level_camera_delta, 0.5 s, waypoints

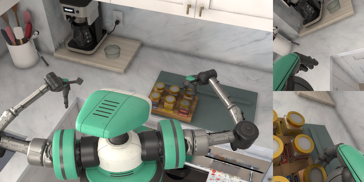R 263 1163 1169, -2 100 -1, -40 0 92, 48, tips 12 15 124, 23 78 125, 6 78 125, -10 43 56, -22 42 51. L -348 1036 1018, 0 100 0, 11 0 -99, 96, tips 15 12 123, 21 -106 124, 4 -106 125, -13 -107 122, -28 -104 102. Base. Camera 1258, -1 70 71, 100 2 0

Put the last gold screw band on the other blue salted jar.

R498503498498622500486t505510499i500496500m500497499r500500500l501499500 L499500501 B500500500
